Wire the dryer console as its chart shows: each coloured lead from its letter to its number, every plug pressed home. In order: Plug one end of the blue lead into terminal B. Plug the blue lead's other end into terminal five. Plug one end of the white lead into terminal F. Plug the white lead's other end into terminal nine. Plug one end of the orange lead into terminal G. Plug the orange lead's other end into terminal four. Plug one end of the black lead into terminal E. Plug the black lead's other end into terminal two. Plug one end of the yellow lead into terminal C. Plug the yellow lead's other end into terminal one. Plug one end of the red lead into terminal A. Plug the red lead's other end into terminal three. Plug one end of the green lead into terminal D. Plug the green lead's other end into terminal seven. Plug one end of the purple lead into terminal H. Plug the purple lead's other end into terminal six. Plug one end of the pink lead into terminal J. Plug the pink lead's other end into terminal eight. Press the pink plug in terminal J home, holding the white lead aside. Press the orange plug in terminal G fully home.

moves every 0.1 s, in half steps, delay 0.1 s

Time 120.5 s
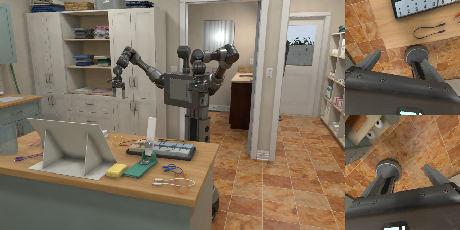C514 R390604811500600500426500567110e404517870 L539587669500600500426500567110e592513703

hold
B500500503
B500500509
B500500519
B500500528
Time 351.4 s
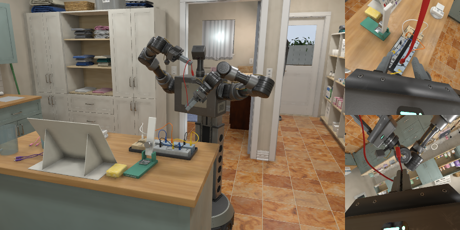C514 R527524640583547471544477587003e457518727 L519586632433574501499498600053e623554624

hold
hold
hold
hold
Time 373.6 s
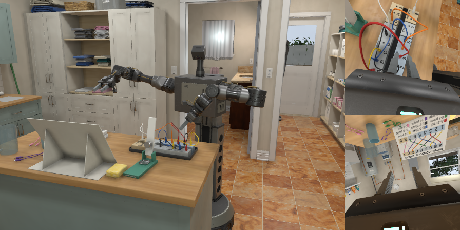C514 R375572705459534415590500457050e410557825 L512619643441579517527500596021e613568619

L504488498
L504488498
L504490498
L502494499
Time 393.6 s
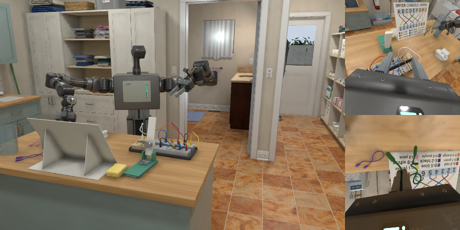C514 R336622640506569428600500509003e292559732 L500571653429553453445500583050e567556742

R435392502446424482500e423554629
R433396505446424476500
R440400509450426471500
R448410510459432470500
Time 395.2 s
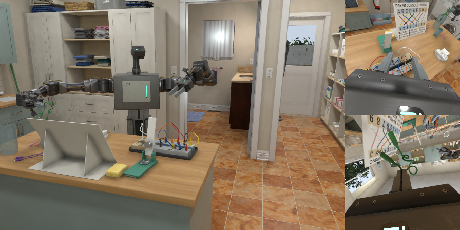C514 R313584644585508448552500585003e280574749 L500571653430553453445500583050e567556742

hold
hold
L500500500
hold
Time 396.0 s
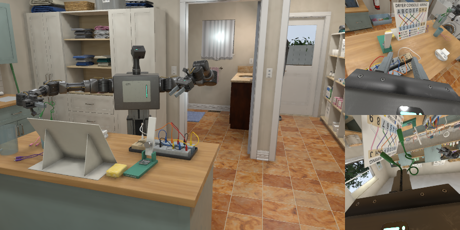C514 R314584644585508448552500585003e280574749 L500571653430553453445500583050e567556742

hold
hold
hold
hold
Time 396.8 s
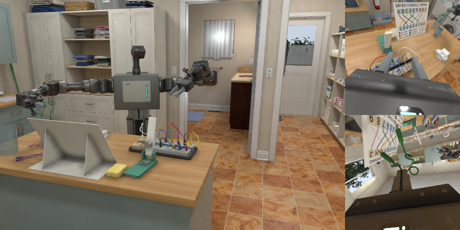C514 R314584644585508448552500585003e280574749 L500571653430553453445500583050e567556742

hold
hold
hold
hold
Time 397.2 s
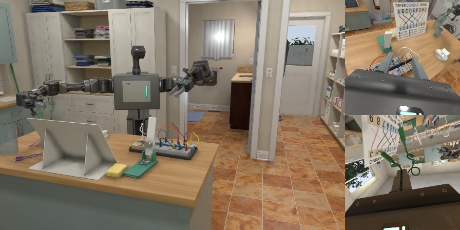C514 R314584644585508448552500585003e280574749 L500571653430553453445500583050e567556742

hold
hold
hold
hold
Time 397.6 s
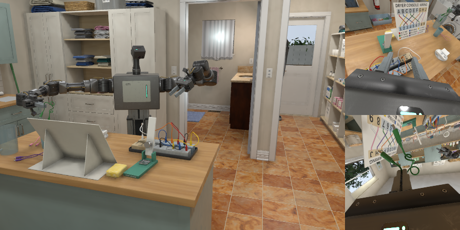C514 R314584644585508448552500585003e280574749 L500571653430553453445500583050e567556742

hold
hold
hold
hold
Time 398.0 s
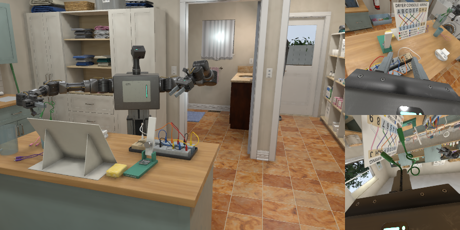C514 R314584644585508448552500585003e280574749 L500571653430553453445500583050e567556742

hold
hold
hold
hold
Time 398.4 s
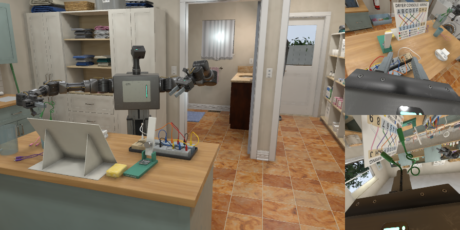C514 R314584644585508448552500585003e280574749 L500571653430553453445500583050e567556742

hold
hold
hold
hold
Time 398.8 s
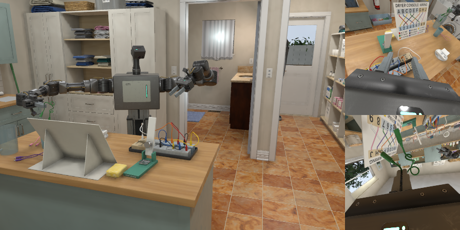C514 R314584644585508448552500585003e280574749 L500571653430553453445500583050e567556742

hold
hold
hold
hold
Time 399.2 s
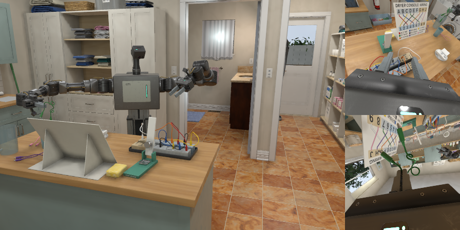C514 R314584644585508448552500585003e280574749 L500571653430553453445500583050e567556742

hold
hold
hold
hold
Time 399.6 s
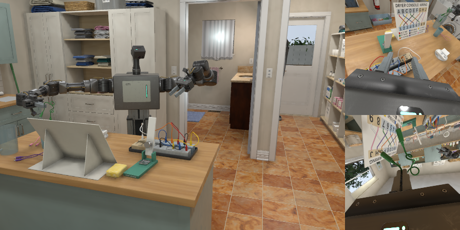C514 R314584644585508448552500585003e280574749 L500571653430553453445500583050e567556742

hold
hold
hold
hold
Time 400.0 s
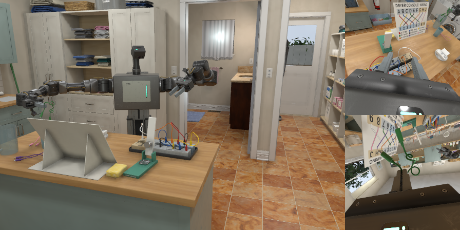C514 R314584644585508448552500585003e280574749 L500571653430553453445500583050e567556742

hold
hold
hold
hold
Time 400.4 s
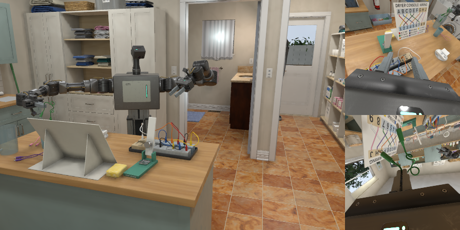C514 R314584644585508448552500585003e280574749 L500571653430553453445500583050e567556742

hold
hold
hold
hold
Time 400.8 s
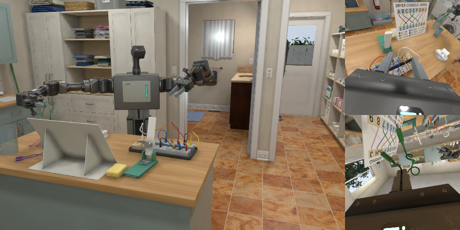C514 R314584644585508448552500585003e280574749 L500571653430553453445500583050e567556742

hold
R513492499 L497498499499504498503
R530484498500498500500 L491498495498510496500
R554472498500496500500 L477496488499526492500
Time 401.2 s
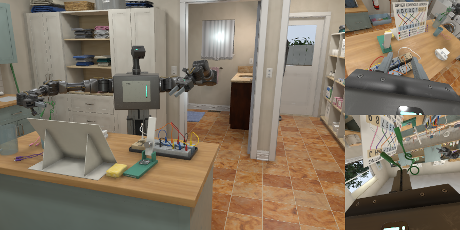C514 R315583644585508448552500585003e280574749 L499570653429554454446501584050e567556742

R578458499500494500500 L468494481498542486500
R599446496500494500500 L459490476496550482500
R614440496500492500500 L460490478495548483500
R626440498500492500500 L472490486495534489500
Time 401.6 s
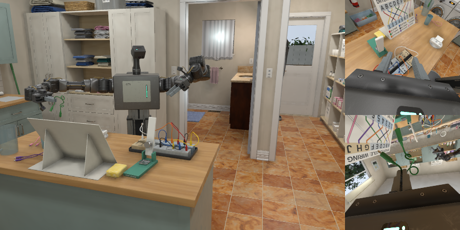C514 R333574643587508451549500587003e280569748 L492569649424560476474506596053e553545731

R630446498500492500500 L488492492498518495500
R637458499500490500500e529470457
R643470499500488500500e537470449 L503498501
R643486499500486500500 L503502501
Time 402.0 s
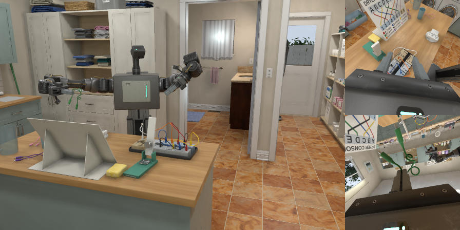C514 R361564643590508458542500591003e285563741 L490568647424563484487509599053e537537725

R641496498500486500500
R638500496500488500500 L497500499
R641500498500488500500
R642498499500488500500
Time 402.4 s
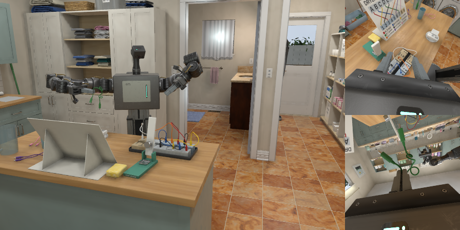C514 R391563642594509467533500594003e296560728 L489568647424563484486509599053e538537725

R646500500500486500500e581488432
R648500499499486498500e589486435
R643500497499488498500e595494437
R643500497500490500500
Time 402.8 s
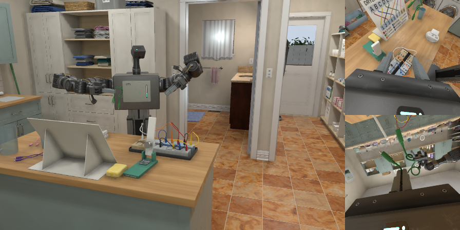C514 R421563642597508477524500597003e313557714 L490568647424563484486509599053e538537725

R643500497500490500500
R641498498500492500500
R638500496500492500500
R618498496500494500500
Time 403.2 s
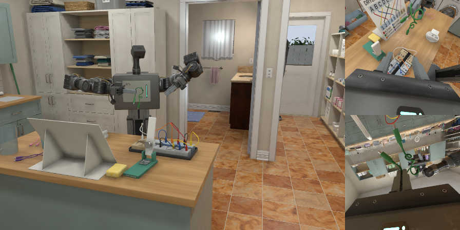C514 R451563642598509484516499599003e335558702 L490568647424563484486509599053e538537725

R600500498500494500500
R566498497
R539498498499498498500 L498498501
R514498498
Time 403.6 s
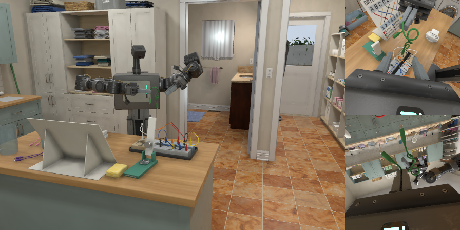C514 R470563641599509488512499599003e355559698 L490568647424563484486508599053e538537725

hold
hold
hold
hold
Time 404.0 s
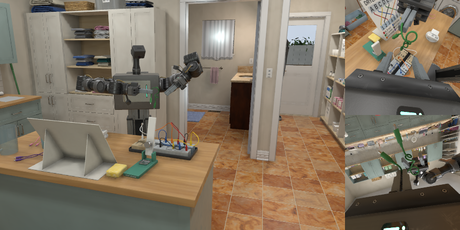C514 R471563641599508488512500599003e357559697 L490568647424563484486509599053e538537725

hold
hold
hold
hold
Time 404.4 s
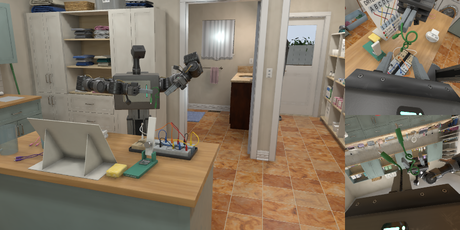C514 R471563641599508488512500599003e357559697 L490568647424563484486509599053e538537725

hold
hold
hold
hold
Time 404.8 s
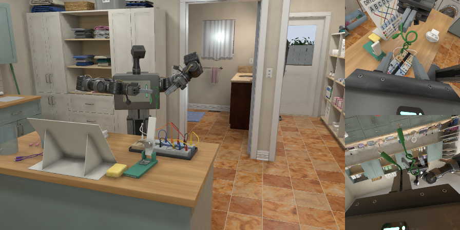C514 R471563641599508488512500599003e357559697 L490568647424563484486509599053e538537725

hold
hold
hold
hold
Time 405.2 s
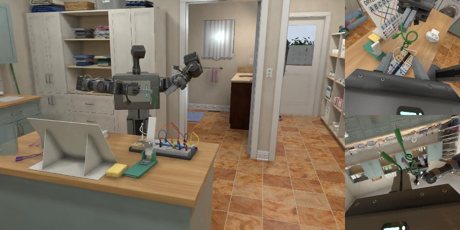C514 R471563641599508488512500599003e357559697 L490568647424563484486509599053e538537725

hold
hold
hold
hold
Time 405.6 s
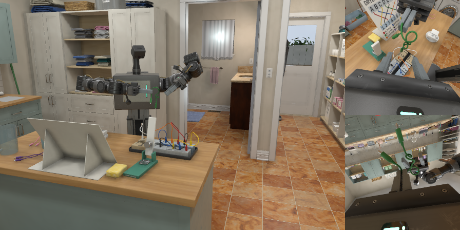C514 R471563641599508488512500599003e357559697 L490568647424563484486509599053e538537725

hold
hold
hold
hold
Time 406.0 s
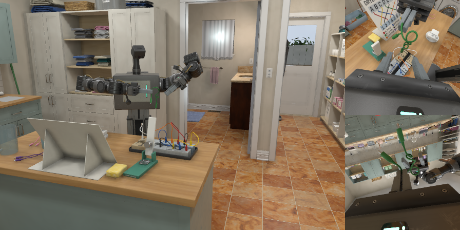C514 R471563641599508488512500599003e357559697 L490568647424563484486509599053e538537725

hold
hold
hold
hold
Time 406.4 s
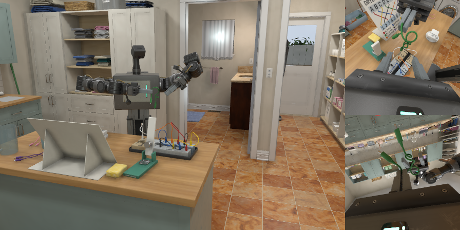C514 R471563641599508488512500599003e357559697 L490568647424563484486509599053e538537725

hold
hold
L496506500
L488516498499500503500
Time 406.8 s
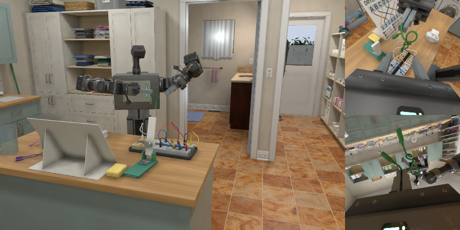C514 R471563641599508488512500599003e357559697 L490568647424563484486509599053e538537725

L475536493501500506500
L466552491503500507500
L458556490503500507500
L456550489501500508500
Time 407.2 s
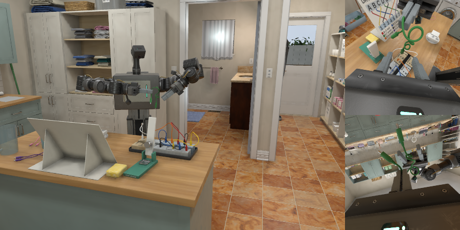C514 R471563641599508488512500599003e357559697 L484576646422560485486507599053e540544723

L457536491
L460524493501500502500
L471514498
L482508499
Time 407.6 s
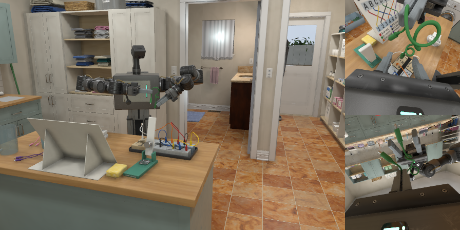C514 R471563641599508488512500599003e357559697 L475584644420558485486506599053e539552720

L493504499
hold
hold
hold
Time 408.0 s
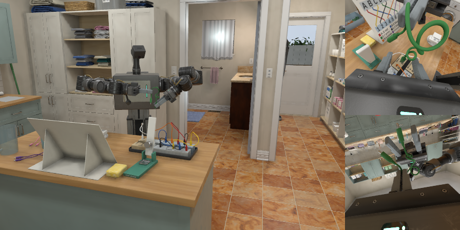C514 R471563641599508488512500599003e357559697 L474585644420558485486505599053e539553719

hold
hold
hold
hold
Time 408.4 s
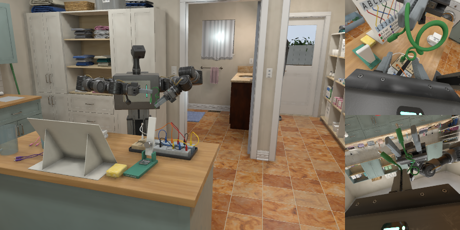C514 R471563641599508488512500599003e357559697 L474584644420558485486506599053e539553719

hold
hold
hold
hold
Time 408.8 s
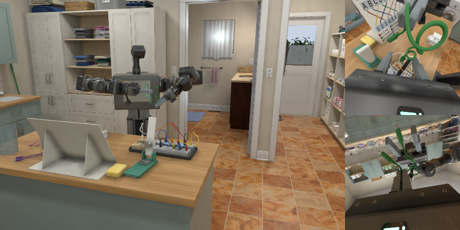C514 R471563641599508488512500599003e357559697 L474584644420558485486506599053e539553719

hold
hold
L498500501500500500460
L498500501500500500460
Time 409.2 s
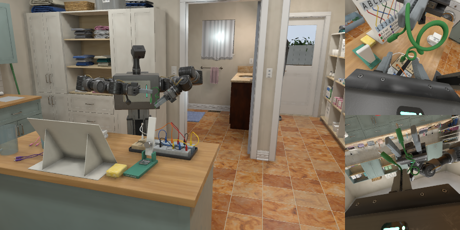C514 R471563641599508488512500599003e357559697 L474584644420558485486506599053e539553719

L500500500500500500460
L500500500500500500466
hold
hold
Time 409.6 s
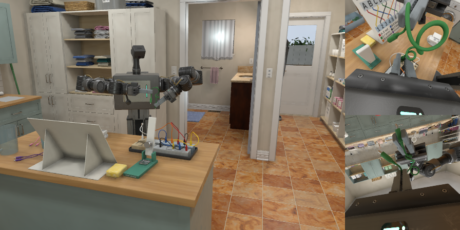C514 R471563641599508488512500599003e357559697 L474585644420558485486506599010e539553719

hold
hold
L503500501500496500500
R500502500500502500500 L508504499500492500500
R501508497504504498500 L519512498503478497500
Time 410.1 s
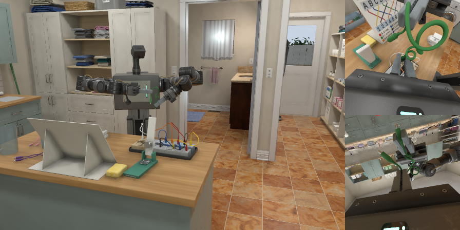C514 R471563641599508488512500599003e357559697 L474585644420558484484505599010e539553719

R500516496505506498500 L531520495504464494500e558528529
R500522491507506497500 L545526493506448493500e569534538
R500524491509508496500 L554528494506438493500e566530541
R500526489511510495500 L559530494508434492500
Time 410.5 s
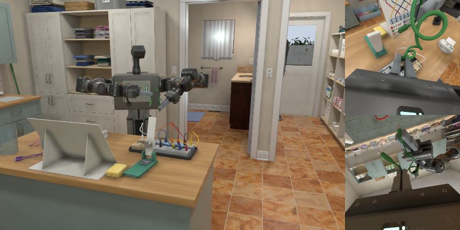C514 R471567639599507484516495599003e356562697 L481589642431562464456503590010e550559724

R498526490511510495500 L557532495508434494500
R498526490511508495500 L552536495508436494500
R499526487511508495500 L549542492509442496500
R500526489510510493500 L534552483507456497500
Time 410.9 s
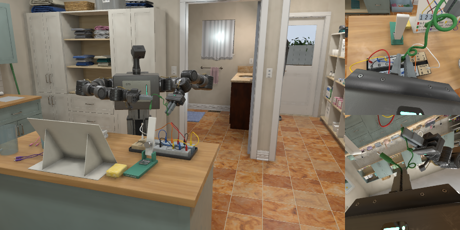C514 R471572637597505478522486597003e356566697 L493596641456567440420502560010e558563731

R500526489508510494500 L516566476505472498500
R499528487508510494500 L497578469504484498500
R499526487508508494500e502516499 L487582464e476538475
R500528489510508493500 L481586462e474538474
